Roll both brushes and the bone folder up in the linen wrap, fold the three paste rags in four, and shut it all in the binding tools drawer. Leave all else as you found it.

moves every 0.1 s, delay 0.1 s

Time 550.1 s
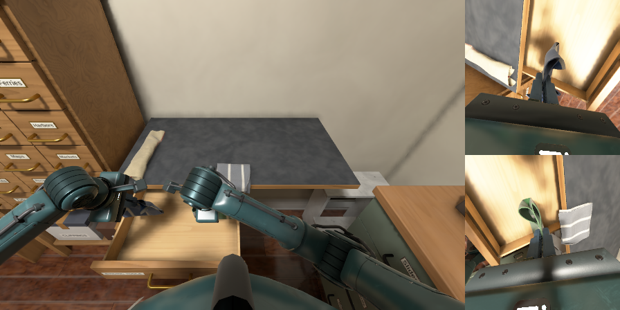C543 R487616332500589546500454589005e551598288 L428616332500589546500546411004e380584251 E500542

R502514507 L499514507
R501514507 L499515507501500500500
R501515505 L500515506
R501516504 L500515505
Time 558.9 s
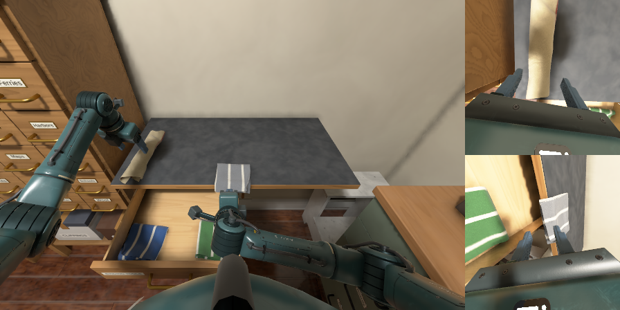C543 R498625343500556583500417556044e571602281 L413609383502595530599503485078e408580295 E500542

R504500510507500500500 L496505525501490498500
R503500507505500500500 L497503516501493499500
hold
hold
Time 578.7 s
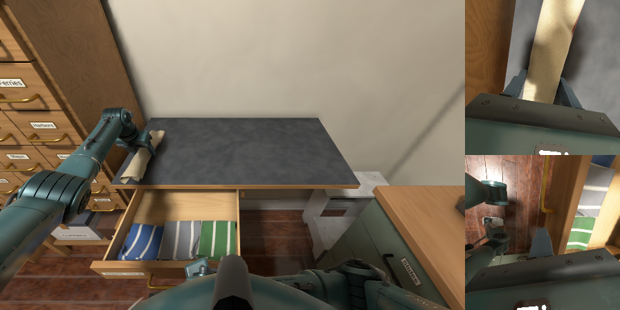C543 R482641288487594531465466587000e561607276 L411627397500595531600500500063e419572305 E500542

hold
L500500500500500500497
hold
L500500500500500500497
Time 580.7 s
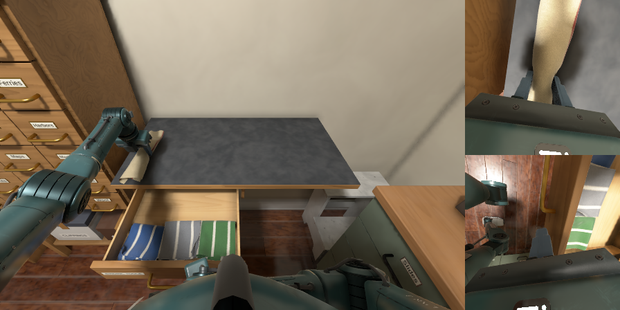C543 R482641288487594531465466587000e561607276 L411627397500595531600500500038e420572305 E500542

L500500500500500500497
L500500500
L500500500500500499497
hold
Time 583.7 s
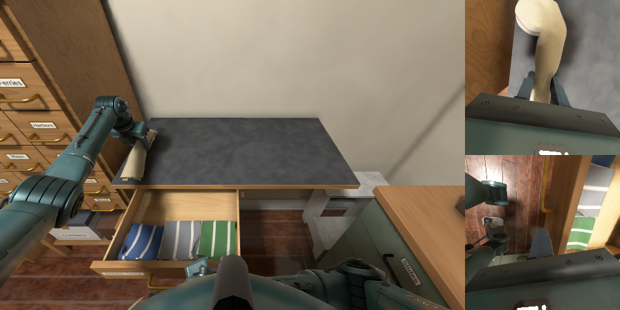C543 R482641288487594531465466587000e561607276 L413616395502595531600500495032e416573303 E500542

hold
hold
hold
hold
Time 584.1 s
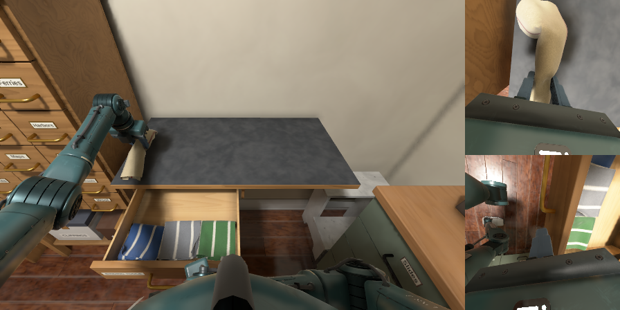C543 R482641288487594531465466587000e561607276 L413615394502595531600500494032e416573303 E500542

hold
hold
L500499500
hold
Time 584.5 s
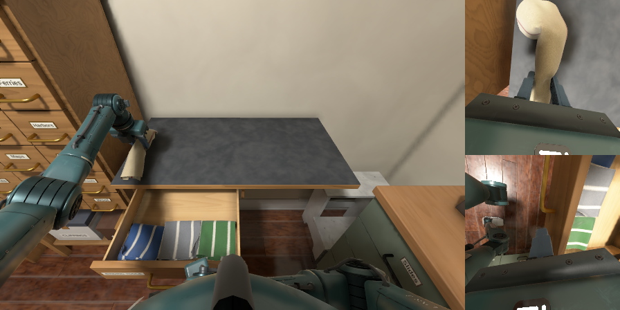C543 R482641288487594531465466587000e561607276 L413615394502595531600500494032e416573303 E500542

hold
hold
hold
R500501502504505501500
R499503505508510502500
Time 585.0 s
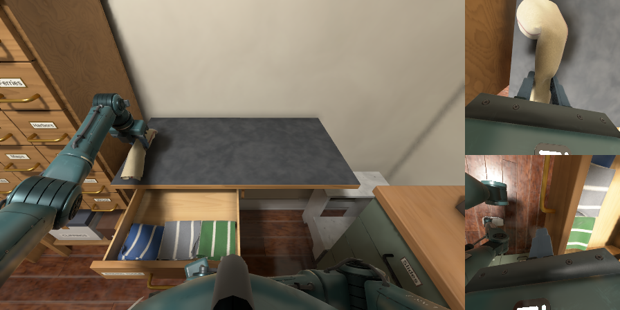C543 R482641288487594532466466587000e561607276 L413615394502595531600500494032e416573303 E500542

R499504506510513503500
R500503505509513503500
R501502503505508502500
hold
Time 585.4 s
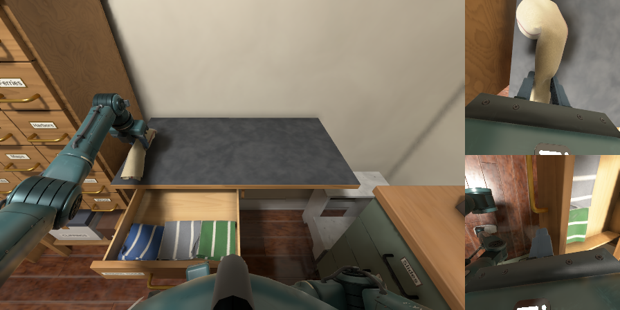C543 R481643290491589546483454587000e559608273 L413615394502595531600500494032e416573303 E500542

R500500500
R500500500500500500500
hold
hold
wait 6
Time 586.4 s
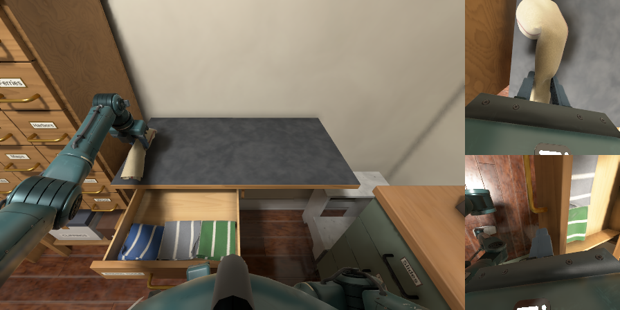C543 R482643291491588546484453587000e559609272 L413615394502595531600500494032e416573303 E500542

hold
hold
hold
hold
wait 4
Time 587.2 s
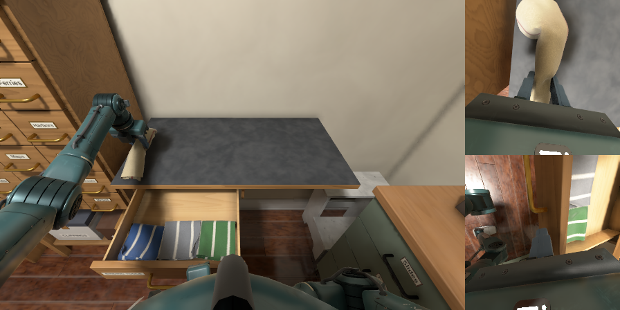C543 R482643291491588546484453587000e559609272 L413615394502595531600500494032e416573303 E500542

hold
hold
hold
hold
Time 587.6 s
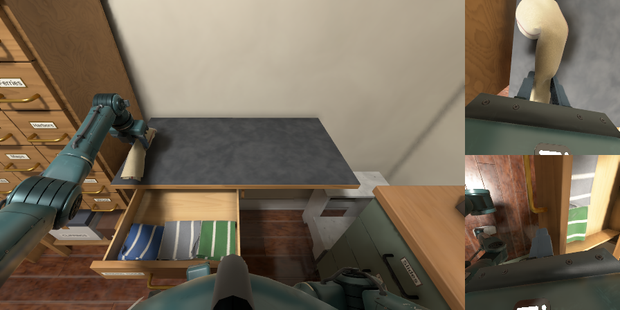C543 R482643291491588546483453587000e559609272 L413615394502595531600500494032e416573303 E500542

hold
hold
hold
hold
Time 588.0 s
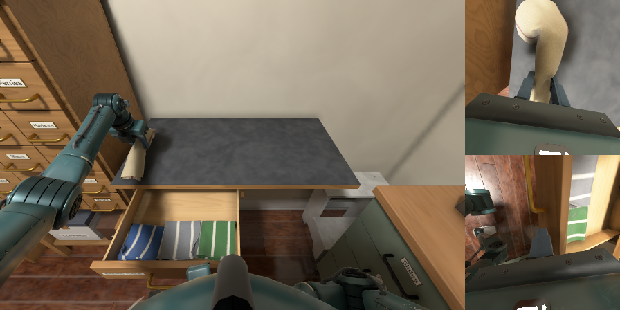C543 R482643291491588546484453587000e559609272 L413615394502595531600500494032e416573303 E500542

hold
hold
hold
hold
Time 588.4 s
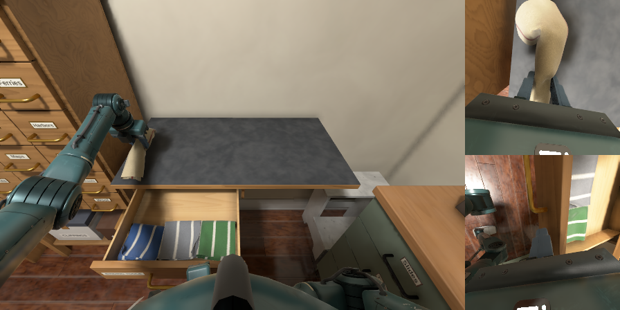C543 R482643291491588546484453587000e559609272 L413615394502595531600500494032e416573303 E500542

hold
hold
hold
hold
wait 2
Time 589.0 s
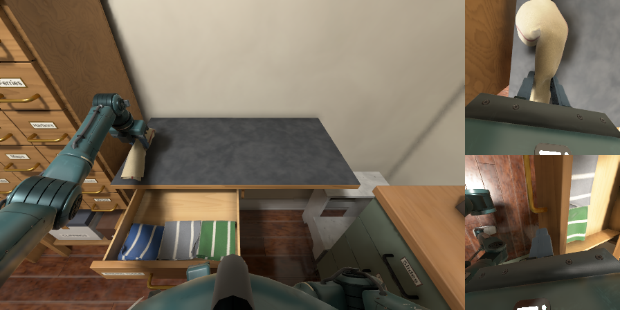C543 R482643291491588546484453587000e559609272 L413615394502595531600500494032e416573303 E500542

hold
hold
hold
hold
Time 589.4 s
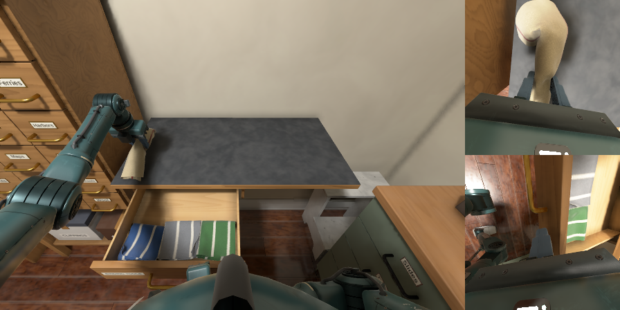C543 R482643291491588546484453587000e559609272 L413615394502595531600500494032e416573303 E500542

hold
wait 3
L503496498499503500500
L506493495497506501500
L507491494497507501500
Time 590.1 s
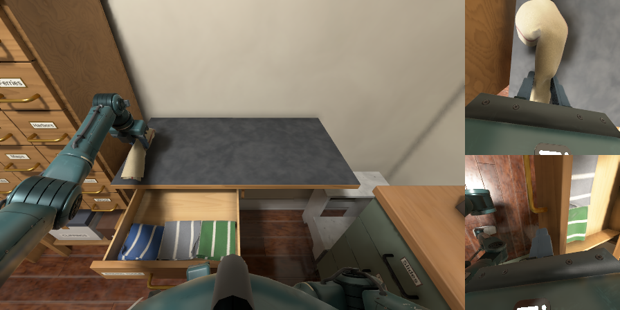C543 R482643291491588546483453587000e559609272 L414615394502595530600500493032e416573303 E500542

L507492493497507500500
L507492493497507500500
L507493493496508501500
L508494494497509501500
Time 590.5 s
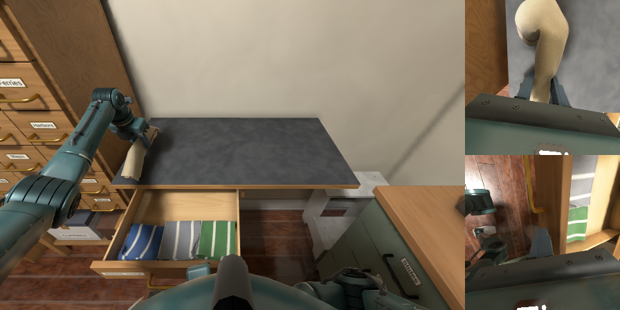C543 R482643291491588546483453587000e559609272 L416611391505596526599500483032e415572303 E500542

L509497494499510501500
L509498494499511501500
L509499493499511501500
L509497494499511501500
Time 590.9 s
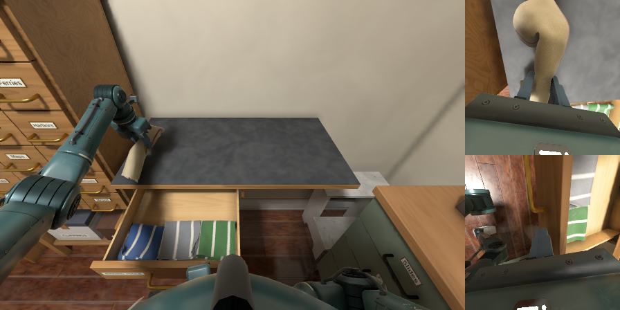C543 R482643291491588546483453587000e559609273 L420610389506597523595501469032e415573303 E500542

L509498493499511501500
L509497494499511501500
L509498493499511501500
L509498494499511501500
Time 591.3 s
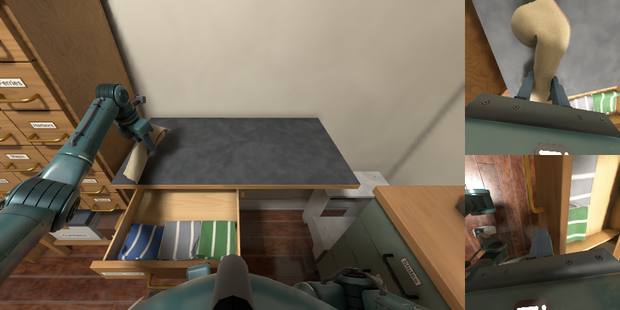C543 R482643291491588546483453587000e559609273 L424608386508598520589502454032e415574302 E500542

L508498493499511501500
L508498494499511501500
L509498494500511501500
L509499494500511501500
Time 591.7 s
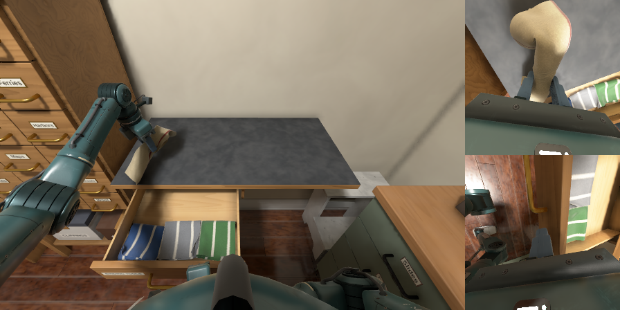C543 R482643291491588546484453587000e559609272 L427608383510598518580503440033e414575301 E500542

L509500494501510501500
L509500495501510501500
L510500496501510501500
L510499496501510501500
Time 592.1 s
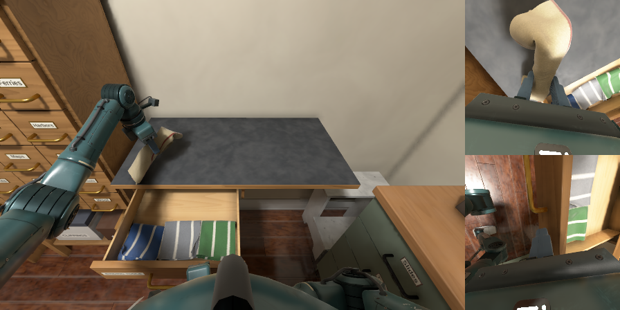C543 R482643291491588546483453587000e559609273 L431608381511598517570505429033e414576300 E500542

L510499495502510501500
L509500495502510501500
L509500495501511501500
L510500495501511501500
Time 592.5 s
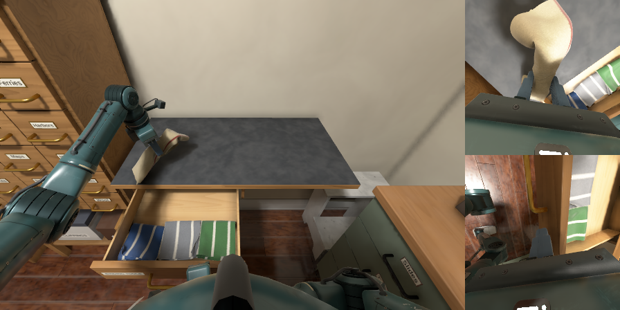C543 R482643291491588546484453587000e559609273 L435607379512598518559508420033e414578299 E500542

L510500495501510501500
L509500495502510501500
L509499495502510501500
L509500495501510502500
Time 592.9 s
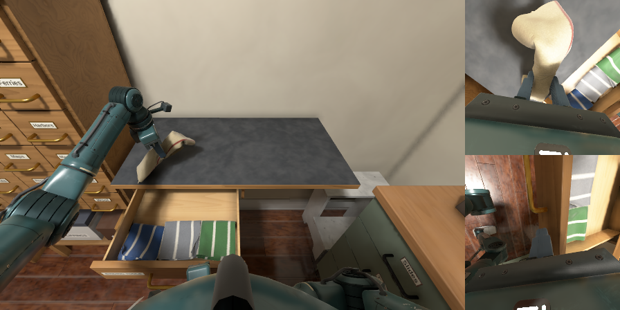C543 R482643291491588546484453587000e559609272 L439608377513597518546511412033e413579298 E500542

L510500495501510502500
L510500496502510501500
L509500496502510501500
L509500497502509502500
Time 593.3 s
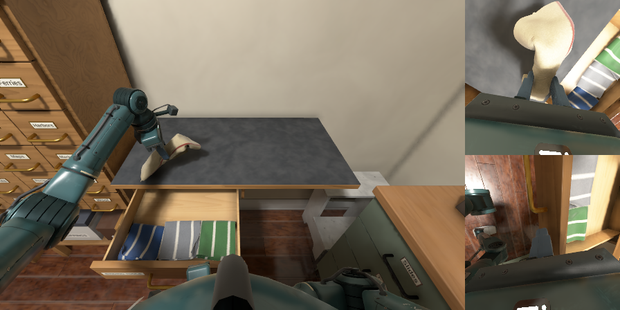C543 R482643291491588546484453587000e559609272 L443607375513597519532514406033e413580298 E500542

L510499497502509502500
L510499497502509501500
L510499497501510501500
L509500497501510502500
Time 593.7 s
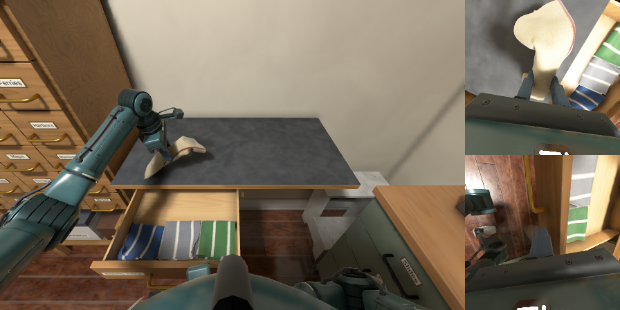C543 R482643291491588546484453587000e559609272 L447607374513597520519517403033e413581297 E500542

L510500497502509502500
L510500496502509501500
L509500496502509501500
L505500498501506501500
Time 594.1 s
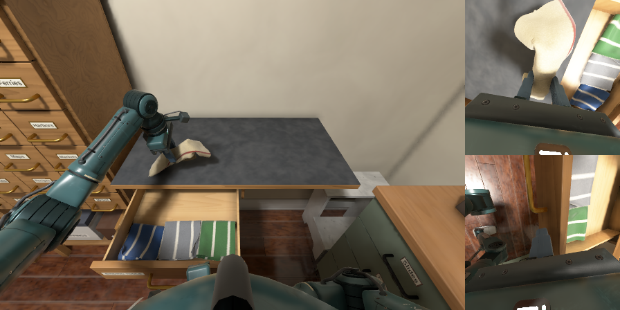C543 R482643291491588546484453587000e559609273 L451608372514597520505520402033e414581297 E500542

hold
L500499500
hold
hold
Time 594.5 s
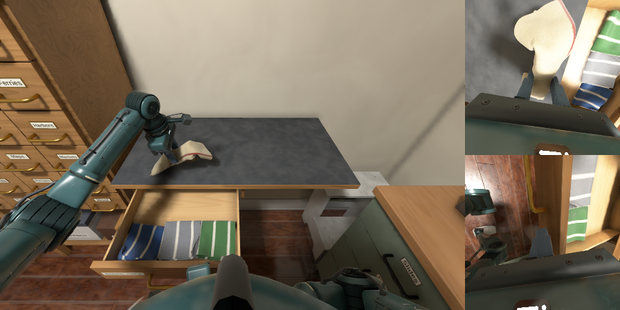C543 R482643291491588546484453587000e559609272 L452608372514597520499520402033e414581297 E500542

hold
hold
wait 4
R501492499499500499500 L505502499500500499500
R503485498498500499500 L509504498499500498500
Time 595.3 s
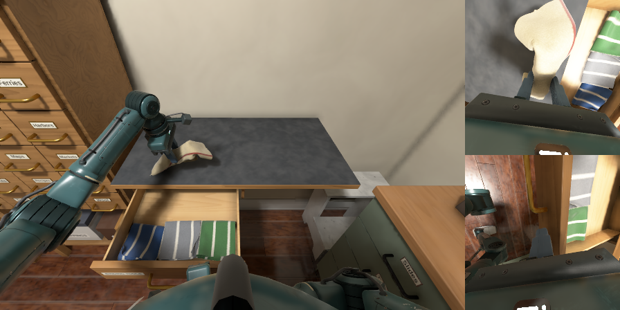C543 R482643291491588546483453587000e559609272 L452608372514597520500521402033e414581297 E500542

R504481498497500500500 L512504498498500498500
R505481498497500500500 L512504498498501498500
R504481498497500499500 L512504497498501497500
R504482499498500499500 L511505497
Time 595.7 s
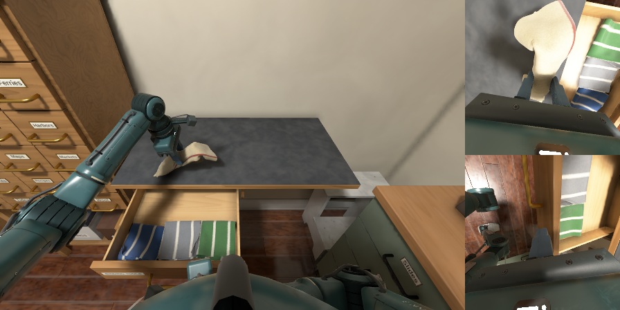C543 R483635289491590542483457589000e559608274 L457609371517597518499518402033e416582297 E500542

R505484504 L511505498498500497500
R507487509 L511505498
R508490514502500500500 L511504497499501497500
R507492516503500500500 L511504497499501497500
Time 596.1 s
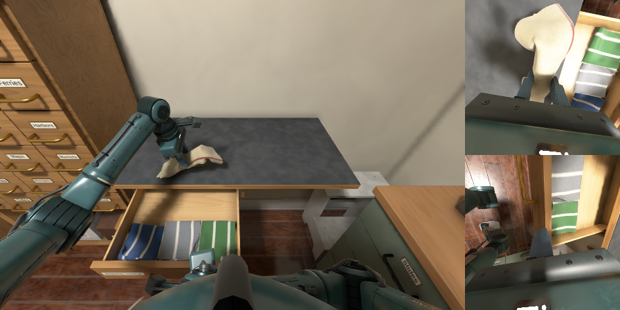C543 R486629292492591541483458589000e558607276 L462611370521597516500516401033e418583298 E500542

R505495511 L507502498
R502498504
hold
hold
hold
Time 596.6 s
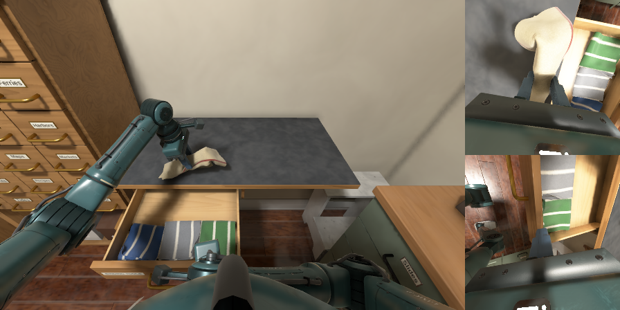C543 R487627295492590543483456588000e560606278 L464612369523596515499515401033e419584297 E500542

hold
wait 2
R504497507501500501540 L504502499500500499500
R507493515503500501540 L509503498499500498500
R509491519503500501540 L512504498499500497500
